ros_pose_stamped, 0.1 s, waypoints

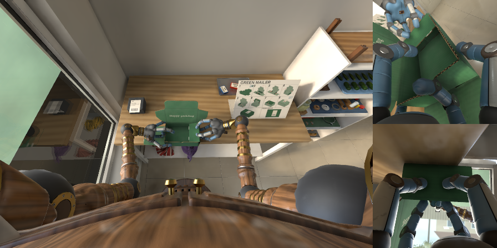R 520 -103 922, 5 82 -57, -73 42 54, 51, tips 0 -36 179, 35 0 178, 0 35 179, -36 0 179. L 507 107 899, -1 -94 -34, -100 1 0, 159, tips 0 70 179, 60 0 178, 0 -109 179, 26 0 113. Base. Head -1 62. Camera 100 -1 1835, 47 -1 -88, -2 -100 0
right_pose: {position: {x: 0.5198, y: -0.1028, z: 0.9218}, orientation: {x: -0.341, y: 0.818, z: 0.416, w: 0.202}}
right_gripper: {position: 0.0514}
right_thumb: {thumb_x: 0.0000, thumb_y: -0.0357, thumb_z: 0.1786}
right_index: {index_x: 0.0348, index_y: 0.0000, index_z: 0.1784}
right_middle: {middle_x: -0.0002, middle_y: 0.0353, middle_z: 0.1789}
right_ring: {ring_x: -0.0356, ring_y: 0.0004, ring_z: 0.1793}
left_pose: {position: {x: 0.5065, y: 0.1075, z: 0.8987}, orientation: {x: 0.576, y: -0.581, z: 0.404, w: 0.408}}
left_gripper: {position: 0.1588}
left_thumb: {thumb_x: 0.0000, thumb_y: 0.0697, thumb_z: 0.1794}
left_index: {index_x: 0.0598, index_y: 0.0000, index_z: 0.1785}
left_middle: {middle_x: -0.0003, middle_y: -0.1087, middle_z: 0.1786}
left_ring: {ring_x: 0.0257, ring_y: 0.0000, ring_z: 0.1134}
base: {forward: 0.0000, left: 0.0000, turn_left: 0.000}
head: {pan: -0.016, tilt: 1.081}

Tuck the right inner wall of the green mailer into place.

right_pose: {position: {x: 0.5183, y: -0.0969, z: 0.9186}, orientation: {x: -0.345, y: 0.830, z: 0.393, w: 0.193}}
right_gripper: {position: 0.0499}
right_thumb: {thumb_x: 0.0000, thumb_y: -0.0358, thumb_z: 0.1786}
right_index: {index_x: 0.0340, index_y: 0.0014, index_z: 0.1787}
right_middle: {middle_x: 0.0010, middle_y: 0.0339, middle_z: 0.1781}
right_ring: {ring_x: -0.0362, ring_y: 0.0001, ring_z: 0.1792}
left_pose: {position: {x: 0.5062, y: 0.1069, z: 0.8982}, orientation: {x: 0.577, y: -0.582, z: 0.404, w: 0.407}}
left_gripper: {position: 0.1558}
left_thumb: {thumb_x: 0.0000, thumb_y: 0.0697, thumb_z: 0.1789}
left_index: {index_x: 0.0602, index_y: 0.0000, index_z: 0.1786}
left_middle: {middle_x: -0.0002, middle_y: -0.1091, middle_z: 0.1783}
left_ring: {ring_x: 0.0256, ring_y: 0.0000, ring_z: 0.1135}
base: {forward: 0.0006, left: 0.0000, turn_left: 0.001}
head: {pan: -0.014, tilt: 1.081}
